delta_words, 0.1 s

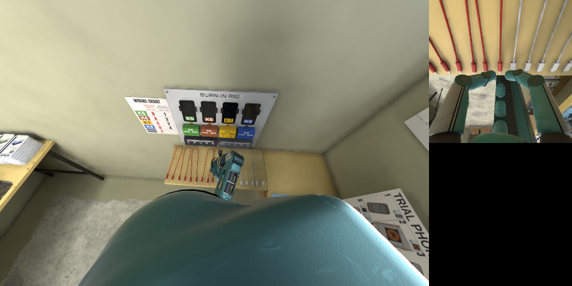R 26 796 274, -1 99 -16, 83 -8 -54, 21, tips 0 -19 153, 16 9 153, -16 9 153. Base. Head -30 57. Camera 855, 0 84 54, 100 0 0

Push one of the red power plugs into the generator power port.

R left 1 down 1 tipaway 0 close 1t500500500i500500500m500500500 B500500500
